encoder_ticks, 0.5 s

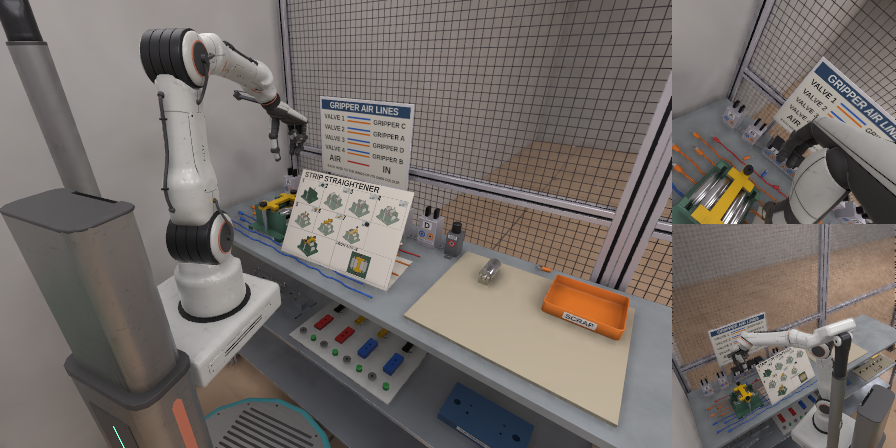R joints -17 1 103 -37 53 25, 627 132 308, -2 -1 -100, 99 -17 -1, 68, tips 22 16 177, 34 103 178, 9 106 178, -14 57 94, -31 56 85. Torso joints 571. Base. Camera -408 -561 640, 80 39 -45, 43 -90 -2
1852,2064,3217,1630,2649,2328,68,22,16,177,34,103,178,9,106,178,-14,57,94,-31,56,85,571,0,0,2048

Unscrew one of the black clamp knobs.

1836,2198,3219,1545,2531,2550,46,22,36,175,33,93,177,9,94,176,-14,57,93,-30,56,83,571,0,0,2048
